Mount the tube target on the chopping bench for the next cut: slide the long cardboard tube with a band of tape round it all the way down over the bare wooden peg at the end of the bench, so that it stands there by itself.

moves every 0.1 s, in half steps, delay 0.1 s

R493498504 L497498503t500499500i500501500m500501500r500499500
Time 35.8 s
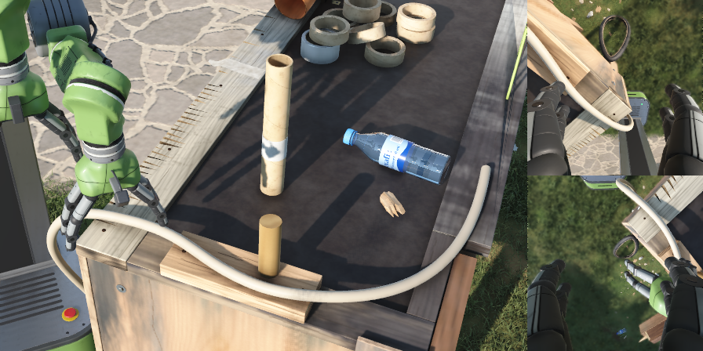C541 R414673458500600500592500540126t518426647i518574647m482574647r482426647e358639504 L444705458500600500408500460126t518574647i518426647m482426647r482574647e413656528

R489498499 L499498509t500497501i500505502m500505502r500495502
R483498493500502500500 L505498517t500487504i500520505m500520505r500480505
R471498482500506500500 L514500533494496494500t500496500i500504500m500504500r500496500
R464498471500508500500 L522502550485490484500t500495501i500507502m500507502r500493502
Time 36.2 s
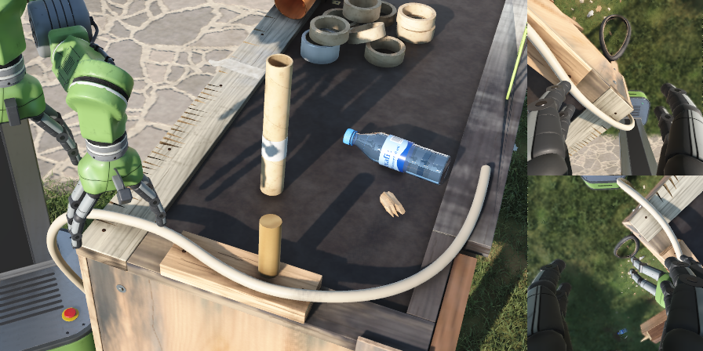C541 R412674455500600500592500538126t518426647i518574647m482574647r482426647e356638503 L446705461501600498409501459111t518565649i518438650m482438650r482562650e413660531

R459496469499510498500 L525504561478486477500t500488502i500517502m500517502r500483502
R457496469499510498500 L528502565475484474500t500500498i500498497m500498497r500502497
R461496474500508500500 L528504565477484474500t500502497i500493496m500493496r500507496
R469498480500506500500 L530504564478486475500t500504498i500490497m500490497r500510497
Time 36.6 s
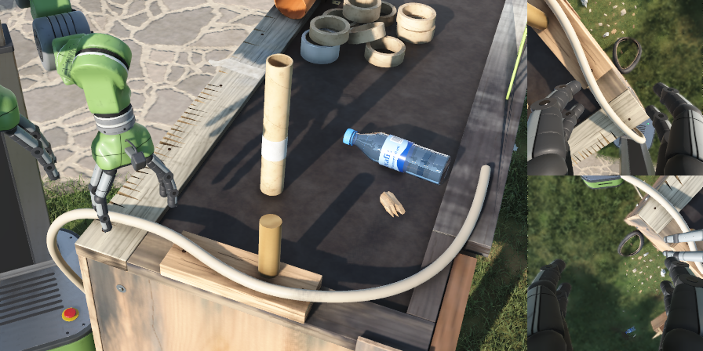C541 R405673448500600500595500532126t518426647i518574647m482574647r482426647e353639499 L452706473520596482415508449108t518563648i518440648m482440648r482560648e408677548

R480498489 L532506563478486475500t500491501i500511501m500511501r500489501
L531506561478484475500t500496499i500501499m500501499r500499499
L531506561477484474500t500496499i500501499m500501499r500499499
L530506562475484474500t500500499
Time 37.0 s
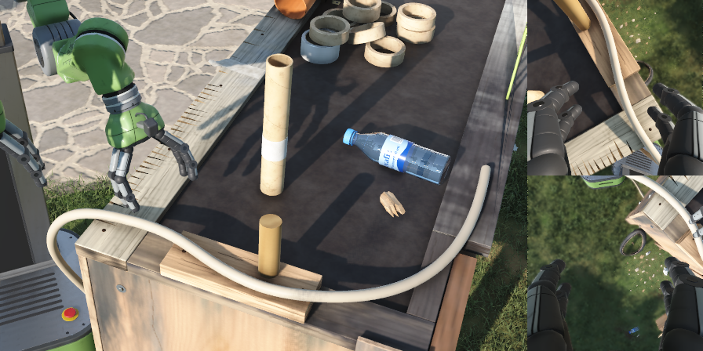C541 R403674446500600500595500531126t518426647i518574647m482574647r482426647e352639497 L461708488542585468424514436101t518558647i518441647m482441647r482559647e401690564

L528506563476484476500t500492501i500512501m500512501r500488501
L530506562478484475500t500501500i500501500m500501500r500499500
L530506562477484474500t500498499i500502499m500502499r500498499
L530506562475484474500t500499499i500501499m500501499r500499499
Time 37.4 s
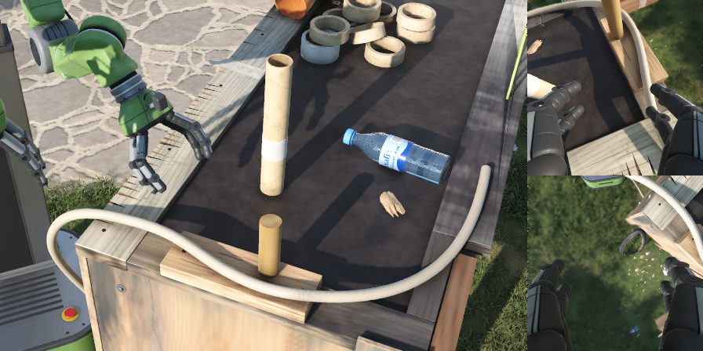C541 R403673446500600500595500531126t518426647i518574647m482574647r482426647e352639498 L468709501560569460435514426094t518555647i518445647m482445647r482555647e393699581

L531506560475484474500
L531506560477484474500t500497500i500504500m500504500r500496500
L531506561477484472500t500496500i500504500m500504500r500496500
L531506560475486472500t500492500i500512500m500512500r500488500
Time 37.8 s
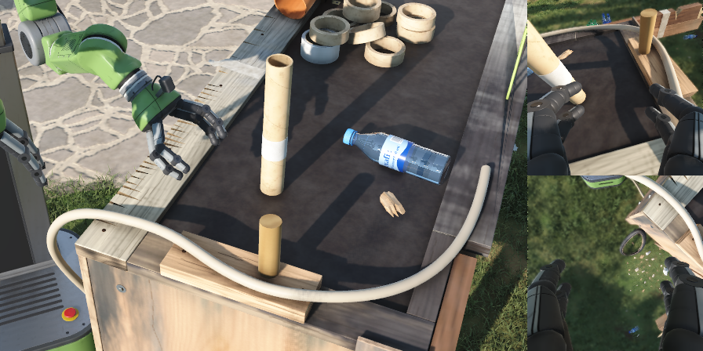C541 R403673446500600500595500531126t518426647i518574647m482574647r482426647e352639498 L475710512575551458445512417086t518551646i518449647m482449647r482551647e383703596

L531506560475486474500t500499500i500502500m500502500r500498500
L531506560475484474500t500495501i500509500m500509500r500491500
L531506560477484474500t500502500i500496500m500496500r500504500
L530506558477484474500
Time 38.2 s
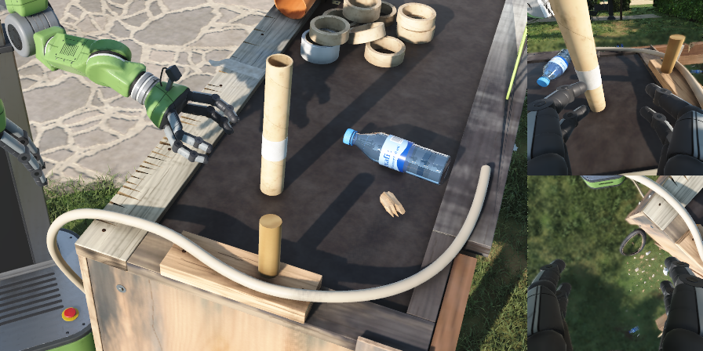C541 R403673446500600500595500531126t518426647i518574647m482574647r482426647e352639498 L483710525587529459456505410074t518547647i518456647m482456647r482544647e375704605

L525506549480486477500
L516504533486492483500
L508500519491496492500
hold
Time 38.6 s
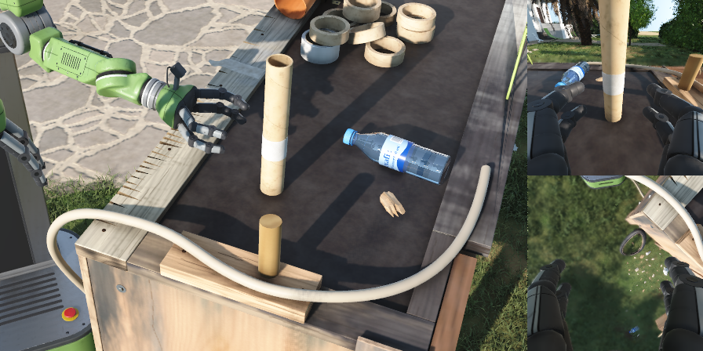C541 R403673446500600500595500531126t518426647i518574647m482574647r482426647e352639497 L487711532592514463462500407082t518549646i518451647m482451647r482549647e371705606

L499496503499498498500
hold
hold
hold
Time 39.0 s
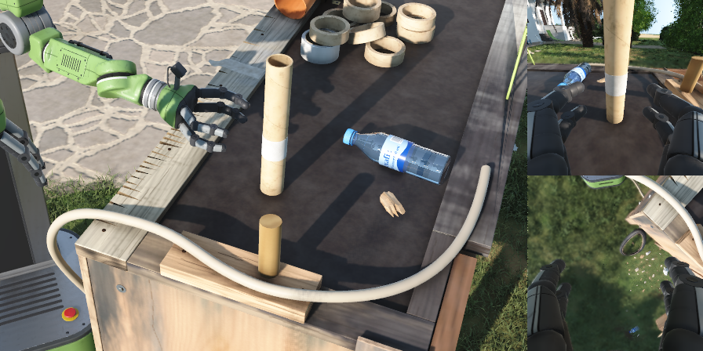C541 R403673446500600500595500531126t518426647i518574647m482574647r482426647e352639498 L487711533592514463463500407082t518549646i518451647m482451647r482549647e371705606

hold
hold
L494496502
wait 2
Lt500498500
L504498499i500501500m500501500r500499500
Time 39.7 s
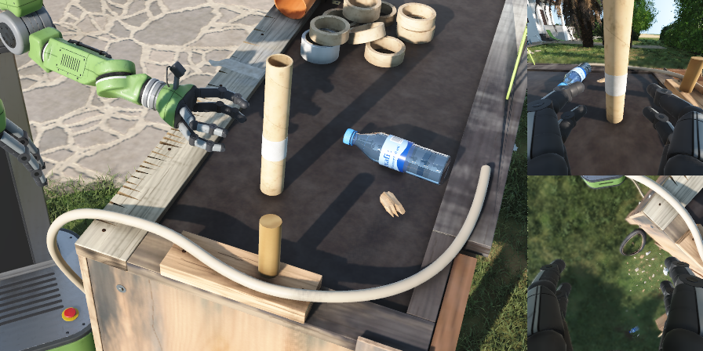C541 R403673446500600500595500531126t518426647i518574647m482574647r482426647e352639498 L487711533592514463463500407081t518548646i518451647m482451647r482549647e371705607

L513498496t500494500i500507500m500507500r500493500
L526500490t500498500i500502500m500502500r500498500
L537502484t500497500i500504500m500504500r500496500
L552502478t500497500i500505500m500505500r500495500
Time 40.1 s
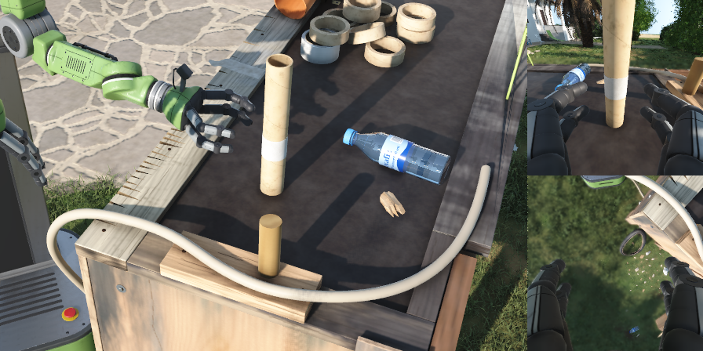C541 R403673446500600500595500531126t518426647i518574647m482574647r482426647e352639497 L493711530592514463463500407074t518545646i518455647m482455647r482545647e375706603

L559502475
L556500477t500495500i500505500m500505500r500495500
L545500482t500495500i500505500m500505500r500495500
L527500487t500495500
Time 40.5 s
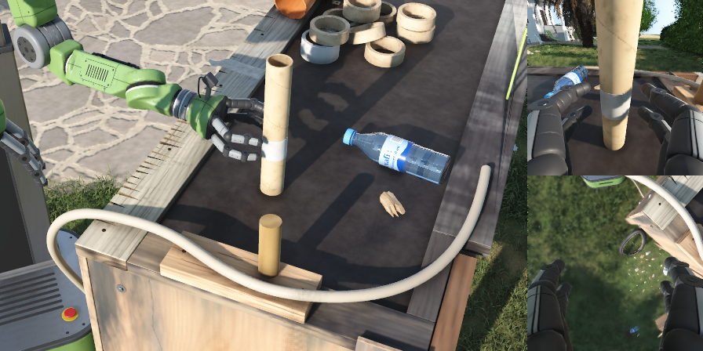C541 R403674446500600500595500531126t518426647i518574647m482574647r482426647e352639498 L505712525592514463463500407062t518539646i518461647m482461647r482539647e385706595

L515498493i500505499m500505499r500495499
Lt500492499i500512498m500512498r500488498
Lt500497500i500504500m500504500r500496500
Lt500501501i500497501m500497501r500503501
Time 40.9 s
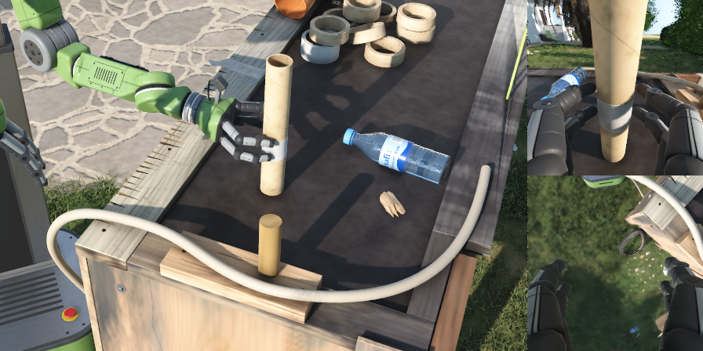C541 R403673446500600500595500531126t518426647i518574647m482574647r482426647e352639497 L507712524592514463463500407048t518533646i518469646m482469646r482531646e387706593

L498498501t500499501i500501501m500501501r500501501
Lt500495500i500505500m500505500
Li500505500m500505500r500499500
Lt500494500i500505500m500505500
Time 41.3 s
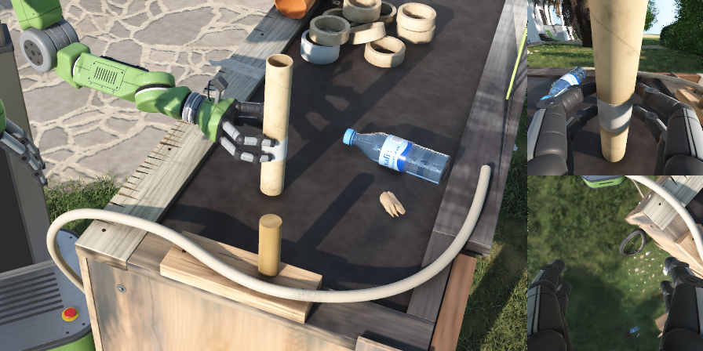C541 R403673446500600500595500531126t518426647i518574647m482574647r482426647e352639498 L507712524592514463463500407044t518530647i518471647m482470647r482532647e387706593

Lt500497499i500503499m500504499r500496499
Lt500492498i500511497m500512497r500488497
Lt500487496i500519494m500519494r500481495
Lt500485496i500521494m500521494r500480495
Li500520494m500520494
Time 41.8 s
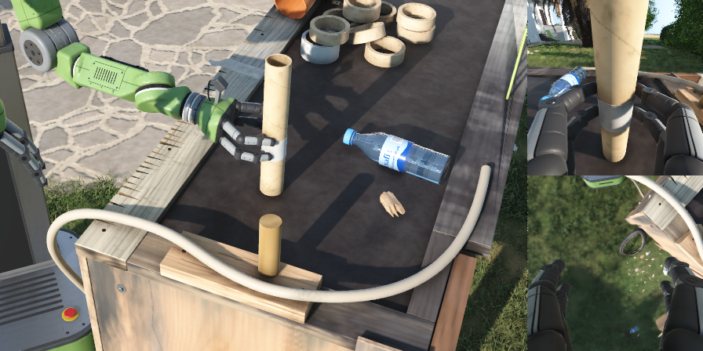C541 R403673446500600500595500531126t518426647i518574647m482574647r482426647e352639497 L507712524592514463463500407040t518529646i518473646m482473646r482529646e387706593

Li500519494
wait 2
L496488501
L496476501
L498454501
L497434499
